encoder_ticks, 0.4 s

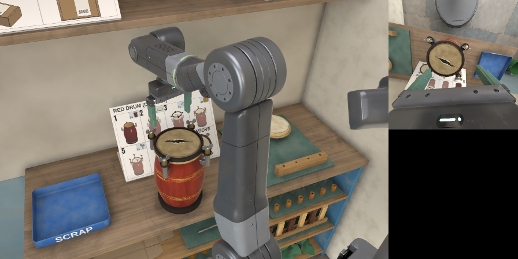R joints 3 16 80 0 84 -3, 480 -84 409, 0 0 -100, 0 100 0, 110. Torso joints 474. Base. Camera -185 337 967, 63 -48 -62, -60 -80 0
2076,2231,2961,2048,3001,2020,110,474,0,0,2048

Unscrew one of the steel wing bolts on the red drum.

2076,2231,2961,2048,3001,2020,110,474,-22,-98,2077
